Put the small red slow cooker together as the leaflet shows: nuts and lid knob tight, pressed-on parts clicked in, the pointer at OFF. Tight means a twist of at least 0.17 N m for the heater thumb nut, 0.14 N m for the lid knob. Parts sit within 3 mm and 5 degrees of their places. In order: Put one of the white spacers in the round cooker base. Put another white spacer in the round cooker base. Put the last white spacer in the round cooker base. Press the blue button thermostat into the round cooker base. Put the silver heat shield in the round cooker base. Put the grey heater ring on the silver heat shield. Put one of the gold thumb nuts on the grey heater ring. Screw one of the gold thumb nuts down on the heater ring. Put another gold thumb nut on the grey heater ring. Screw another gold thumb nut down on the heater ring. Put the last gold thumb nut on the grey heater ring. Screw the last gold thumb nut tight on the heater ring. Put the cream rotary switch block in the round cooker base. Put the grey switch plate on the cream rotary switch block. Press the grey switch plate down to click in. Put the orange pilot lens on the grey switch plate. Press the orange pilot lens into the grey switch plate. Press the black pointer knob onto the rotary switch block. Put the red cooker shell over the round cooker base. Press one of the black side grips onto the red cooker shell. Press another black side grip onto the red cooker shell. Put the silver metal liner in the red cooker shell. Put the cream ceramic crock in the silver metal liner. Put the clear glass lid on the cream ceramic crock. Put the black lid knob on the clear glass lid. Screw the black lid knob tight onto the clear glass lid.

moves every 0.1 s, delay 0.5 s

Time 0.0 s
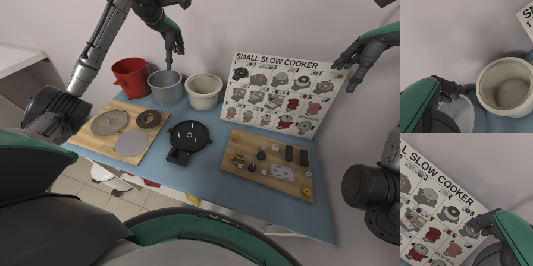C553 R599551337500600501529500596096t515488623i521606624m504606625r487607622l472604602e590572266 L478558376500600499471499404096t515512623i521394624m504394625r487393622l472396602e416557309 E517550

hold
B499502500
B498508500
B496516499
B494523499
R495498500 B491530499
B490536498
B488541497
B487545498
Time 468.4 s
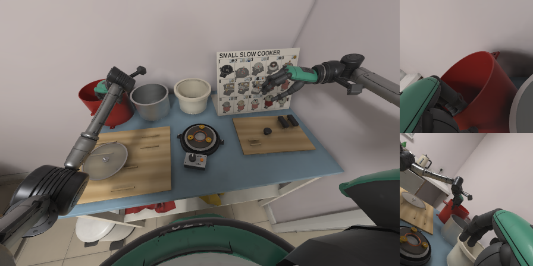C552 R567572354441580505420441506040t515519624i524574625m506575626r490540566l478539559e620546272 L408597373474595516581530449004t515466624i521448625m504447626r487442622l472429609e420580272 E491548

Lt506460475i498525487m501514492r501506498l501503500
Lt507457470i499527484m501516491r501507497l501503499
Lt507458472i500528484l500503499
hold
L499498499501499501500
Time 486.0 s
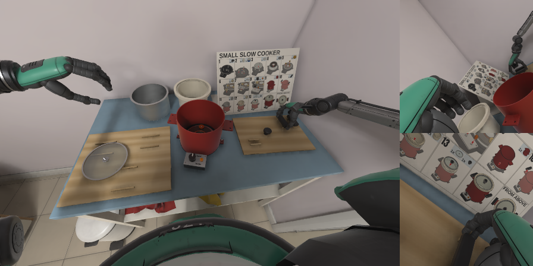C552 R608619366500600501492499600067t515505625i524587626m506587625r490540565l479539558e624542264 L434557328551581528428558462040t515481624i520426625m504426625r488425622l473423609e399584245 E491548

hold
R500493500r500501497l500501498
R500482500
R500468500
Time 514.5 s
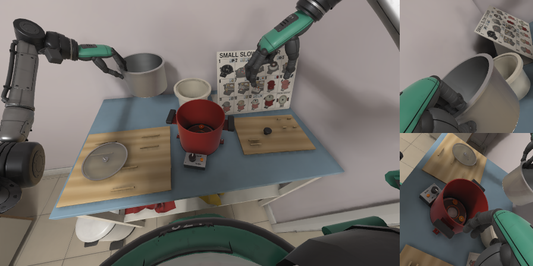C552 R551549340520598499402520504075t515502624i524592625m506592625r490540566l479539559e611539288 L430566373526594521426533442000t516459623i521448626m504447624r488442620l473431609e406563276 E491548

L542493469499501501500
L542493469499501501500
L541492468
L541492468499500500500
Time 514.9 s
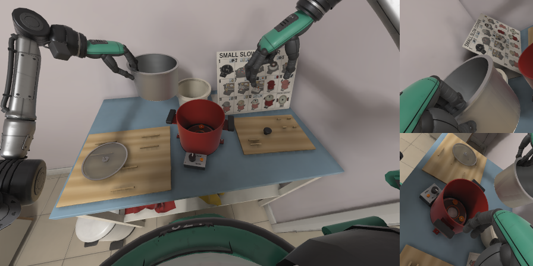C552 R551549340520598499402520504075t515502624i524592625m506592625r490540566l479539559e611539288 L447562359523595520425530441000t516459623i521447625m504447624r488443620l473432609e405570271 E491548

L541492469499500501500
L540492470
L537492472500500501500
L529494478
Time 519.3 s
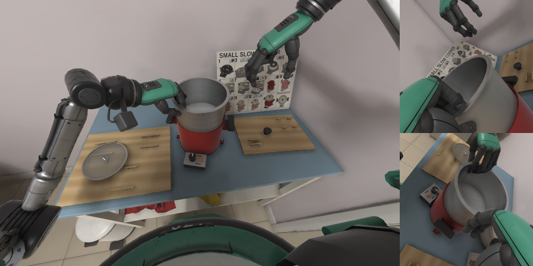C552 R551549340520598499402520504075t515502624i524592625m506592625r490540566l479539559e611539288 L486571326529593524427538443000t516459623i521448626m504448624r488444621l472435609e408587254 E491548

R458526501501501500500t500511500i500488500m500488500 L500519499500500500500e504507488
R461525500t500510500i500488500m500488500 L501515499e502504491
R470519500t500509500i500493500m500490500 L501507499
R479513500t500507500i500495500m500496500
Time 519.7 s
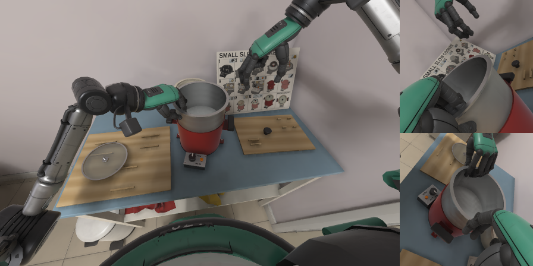C552 R543554341520598499402520504059t515510624i524584625m506584625r490540566l479539559e608541291 L487577326528593524427537443000t516459623i521448626m504448624r488444621l472435609e408588251 E491548

R489506499t500502500i500497500m500497500 Lm501508496r500504498
Rt500498500i500499500m500500501
Rt500506499i499496499m500496499r500500499l500501499
Rt500501500i500499500m500499500r500501500l500501500
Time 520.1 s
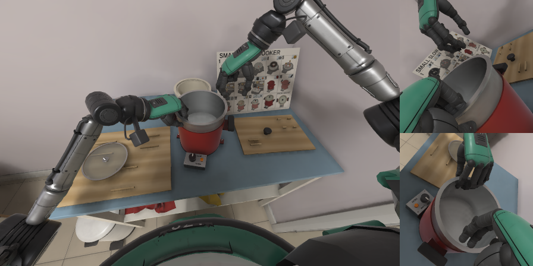C552 R527565341521598499402521505031t515523624i524569625m506569625r490540566l479539559e601546297 L487584326527593523427536442000t516459623i521448626m504448624r488444621l472435609e409591247 E491548

R500501500t500505499i500497499m500497499
R500506500t500499501i500501501m500501501r500500501l500500501
R501512500
R501515500
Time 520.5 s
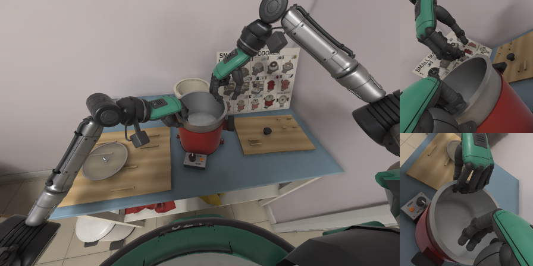C552 R525566341521598499402521505026t515526624i524567625m506567625r490540566l479539559e599547297 L487584326527593523427536442000t516459623i521448626m504448624r488445621l472435609e409591247 E491548

R501515500 Lt503461476
R500514500
R500512500
R500507500
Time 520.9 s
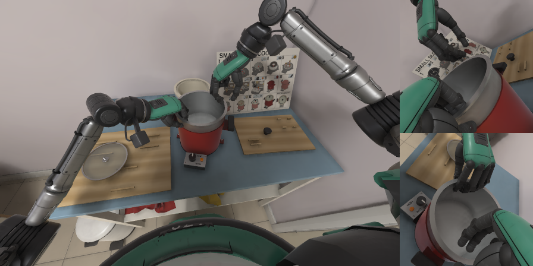C552 R525569342520598499402520505023t515528624i524566626m506566625r490540566l478539560e600548297 L487584326527593523427536442000t516459623i521448626m504448624r488445621l472435609e409591247 E491548

hold
hold
hold
Rt500506500i500493500m500494500
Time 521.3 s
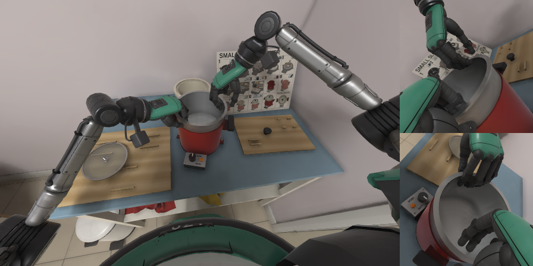C552 R525575342521598499402521505024t515527625i523566626m506566626r490540566l478539560e600550296 L487584326527593523427536442000t516459623i521448626m504448624r488445621l472435609e409591247 E491548

hold
Rt500506499i500493499m500494499
Rt500506499i500493499m500494499
Rt500505500i500494500m500495500
Ri500499500m500495500
Rt501508497i499495498m500496498r500500499
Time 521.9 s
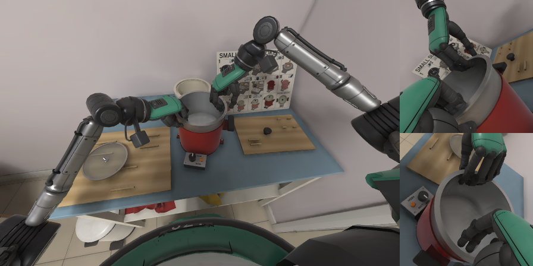C552 R525576342520598499402520505015t515531625i524561626m506562626r490540566l478539560e601550295 L487584326527593523427536442000t516459623i521448626m504448624r488445621l472435609e409591247 E491548

Rt503527487i497486493m499488492r500500497l501500498
Rt506541475i495478489m498480487
Rt506544472i495476488m498479487r500500497l501500497
Rt506544472i494476488m498478487r500500497
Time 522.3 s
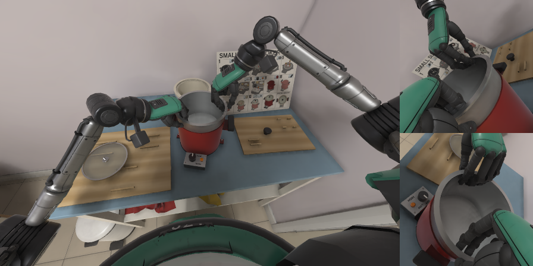C552 R525576342520598499402520505007t515535625i524557626m506557626r490540566l478539560e600550295 L487584326527593523427536442000t516459623i521448626m504448624r488444621l473435609e409591248 E491548

Rr500500497l501500497
Rr500500497
Rr500500497l500500498 Lt503462477r501505498l500502499
Rt506544471m498479487l500500498
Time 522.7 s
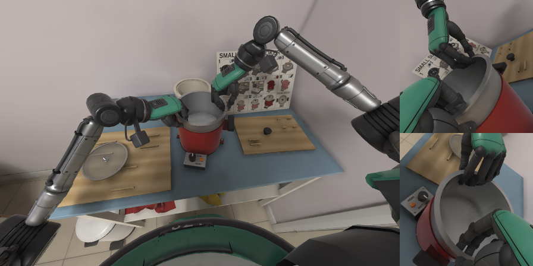C552 R525576342520598500402520505003t516538624i525555625m507556624r490540563l479539557e601550295 L487584326528593523427536442000t516459623i521448626m504448624r488444621l472435609e409591247 E491548

Rr500501497l500500498 L500499499500500500500t501479491i499516493m500504498r500502499l500501500
Lt500499500i500501500m500500501r499500500l500500501
Lt499501500i498499500m500499500r500499500l500498501
Rr499501499l500501499 L500499499t497500499i496498500m500498500r500498500l499497500
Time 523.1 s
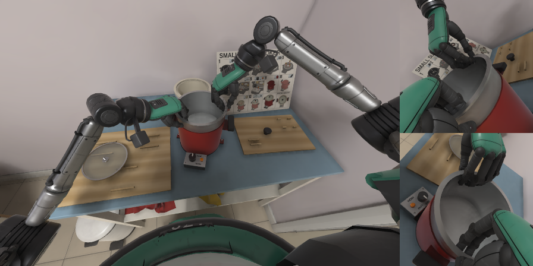C552 R525576342520598499402520505003t516537624i524555625m506556624r490540560l479539554e601550295 L487584326528593523427536442000t516459623i521448626m504448624r488444621l473435609e409591247 E491548

R501499499 Lt499500499i499499499m500497499r500497500l500497500
Lt500501499i499498499m500497499r500497500l500497500
Rt506543472r500502499l500501499 Lt500508500i499490499m500491500r500491500l500492500
Lt499516500i499485500m500486501r500489500l500488500
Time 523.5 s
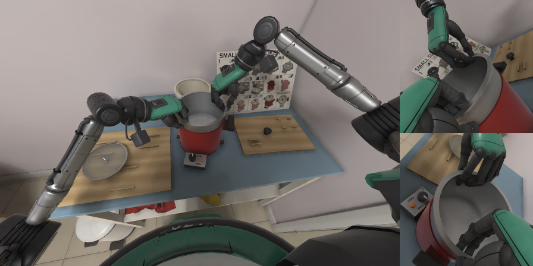C552 R525576342520598499402520505003t516538623i524555625m506556625r490541557l479539552e601550295 L487584326527594522427535442001t517462624i523446626m504447625r487444621l473435609e409591248 E491548

Lt499516501i500484500m500485501r500488500l500487500
Lt500509501m500490501r500491501l500493500
Lt500503501r500495501l500499500
Lm500498500l500503500
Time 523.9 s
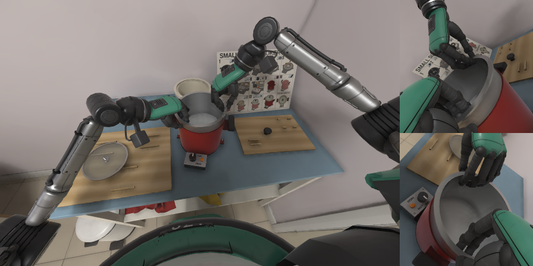C552 R525576342520598499402520505003t516538623i524556625m506556625r490542556l478541552e601550295 L487584326528593523427536442007t516465623i521443625m504442624r488439621l473430609e409591248 E491548

Ll500504500
R501499500 Ll500504500
Ll500503500
R501499500
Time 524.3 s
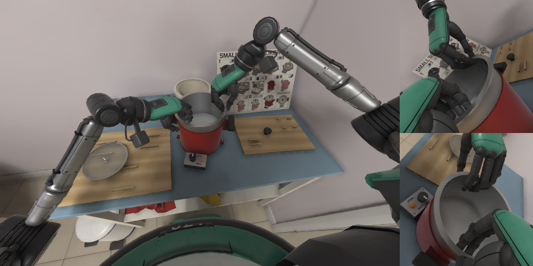C552 R525576342520598499402520505003t516538623i524556625m506556625r490543556l478541551e601550295 L487584326528593523427536442038t515480624i521427625m504427625r488426622l473419609e409591247 E491548

R501499500
R500500500
hold
hold
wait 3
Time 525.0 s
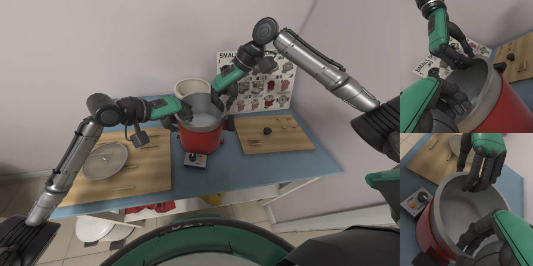C552 R524577342520598499402520505003t516538623i524556625m506556625r490543556l478541551e600550296 L487584326528593523427536442038t515480625i521427625m504427625r488426622l473424609e409591247 E491548

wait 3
R500498499
hold
hold
R501502499 L500488499
R501507499 L500476499
R501510499 L501466499
R501511499 L501463500
R501510500 L500468500
R501508500 L500477499
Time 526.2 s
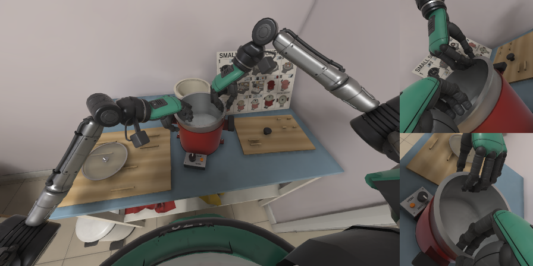C552 R524577342520598499402520505003t516538623i524556625m506556625r490543556l478541551e600551295 L487584326528593522427536442038t515480625i521427625m504427625r488426622l473424609e409590248 E491548

R501505499 L500488499
hold
hold
hold
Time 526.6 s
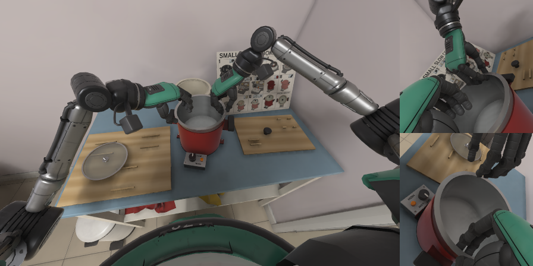C552 R524581342520598499402520505003t516538623i524556625m506556625r490543556l478541551e601552294 L487570326528593523427536442038t515480625i521427625m504427625r488426622l473424609e410586257 E491548

R500500499
R501502499
R501504500
R501505500
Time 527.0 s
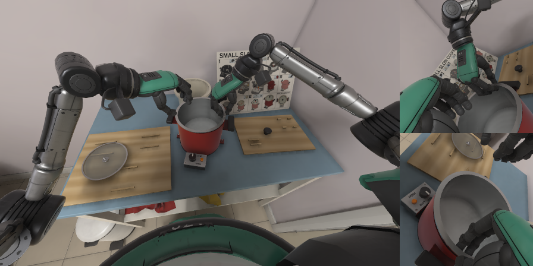C552 R525583342520598499402520505003t516538623i524556625m506556625r490543556l478541551e601553294 L487565326528593523427536442038t515480625i521427625m504427625r488426622l473424609e410585259 E491548

R501505499
R500503499
R500501500
hold
hold
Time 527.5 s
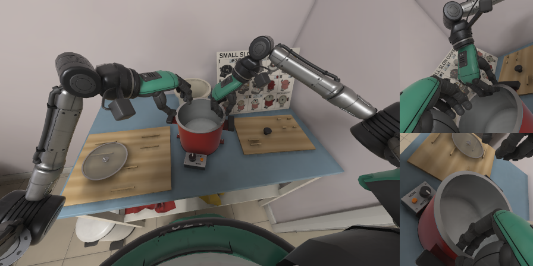C552 R525585342520598500402520505003t516538623i524556625m506556625r490543556l478541551e602553294 L487565326528593523427536442038t515480625i521427625m504427625r488426622l473424609e410585259 E491548

hold
hold
R500501500
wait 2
Rt503531485i496483492m499486492 L500490504t500504500i500496500m500496500r500496500l500496500
R500500500t501508498i499496499m500496499 L499484509t500510500i500490500m500490500r500491500l500493500
Rt500499500i500501500m499501500 L496495524501500499500t500511500i500490500m500489500r500490500l500492500
R500499500t500499499i501502500m499502500 L493511538502500498500i500493500m500493500
Rt500499499i500502500m499502500 L492519545502500497500l500496500
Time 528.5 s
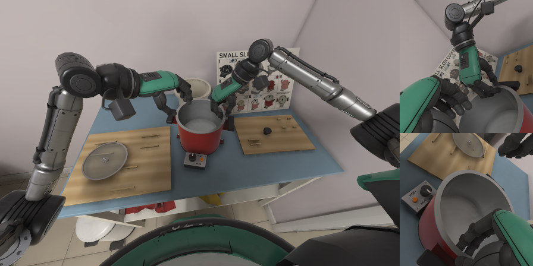C552 R525586342520598500402520505003t516537624i524555625m506556624r490543556l478541551e602554293 L487565326528593523427536442038t515480625i521427625m504427625r488426622l473424609e410585260 E491548

R501496501t500499500i500502500m500502500 L492520546502500497500
R502486500t500494500i500507500m500507500r500499502l500499501 L491520546503499497500e512501508
R505474500t500489500i500511499m500512500r500497503l501497503 L491520546503499497500e514500510
R516466499t500486501i500514500m500515501r500499505l501498505 L491520546503500498500
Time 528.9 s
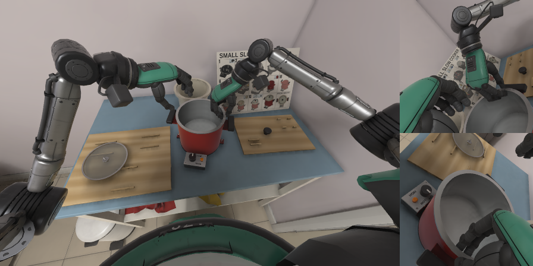C552 R525586342520598500402520505007t516535624i524557626m507557625r490543556l478541551e602554294 L486563333528593523427537443057t515489625i521417625m504417625r488417622l473416609e411582264 E491548

R528461499m500510501r500499503 L492520547503500498500
R534459499r500500502e515481491 L492520547503499498500
R535459499m500501500r500500502l500500502e513481492 L492520546503499498500
R534460499r500500502e511482493 L492519544503500497500
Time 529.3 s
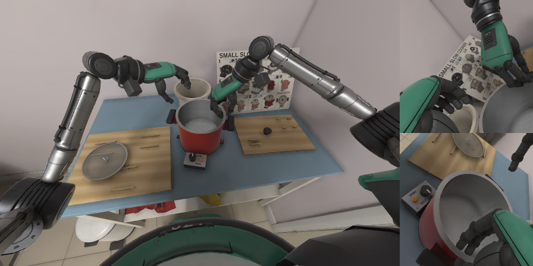C552 R525582342520598500402520505016t516531624i524562626m506562625r490542557l478541552e602551294 L483572353533591526429541444061t515491625i521415625m504415625r488415622l473413609e416582267 E491548

R531463499r500500502l500500502 L493519541e513480521
R524470500499500500500r500500502 L494514533502499498500e509480518
R517480500r500500502l501500502 L495508523502499499500
R508490500r500500502 L497505511
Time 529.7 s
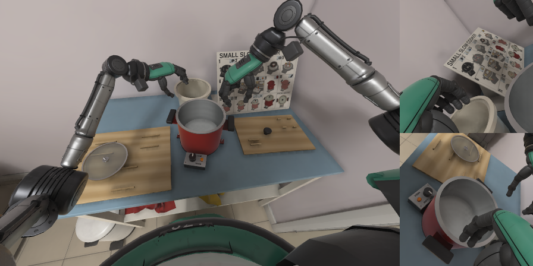C552 R537565342520598500402520505040t515519625i524574626m506574626r490541561l479539556e607544291 L479581373536589528430545445061t515491625i521415625m504415625r488415622l473413610e423578275 E491548

R503496499l500500501
Rr500499501
hold
L500502500t500499500i500501500r500501500l500502500
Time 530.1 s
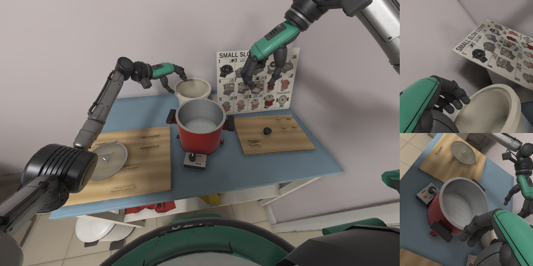C552 R549551341519598500402519505040t515519625i524574626m506574626r490541564l478539558e610539289 L476587389539587530432549446061t515491625i521415625m504415625r488415622l473413610e428570283 E491548

L500512499t500494500i500503500m500501500
L499523498500500499500t500498500i500502500m500502500l500501500
L499529498t500494500i500504500
L499530499t500502500i500499500
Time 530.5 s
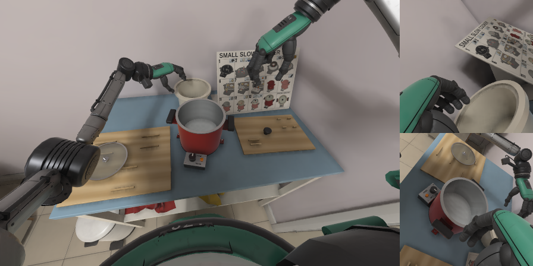C552 R551549341520598499402520504040t515519625i524574626m506574626r490540566l478539559e610539289 L476588391539587531432550446061t515491625i521415625m504415625r488415622l473413610e429570284 E491548

L500530500t500502500i500499500
R500500500 L500530500
L500526500
L499520500
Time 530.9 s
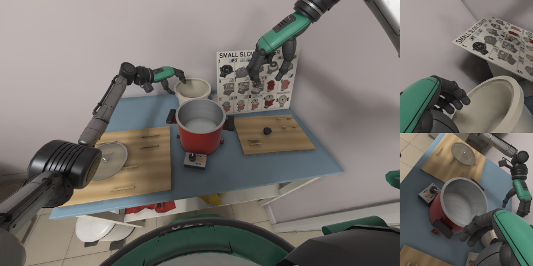C552 R551549341520598499402520505040t515519625i524574626m506574626r490540566l478539559e610539289 L476595390539587531432550446056t515488625i521418625m504417625r488416622l473415610e430572282 E491548

L500511500
L499505500l499501500
hold
Ll498503500
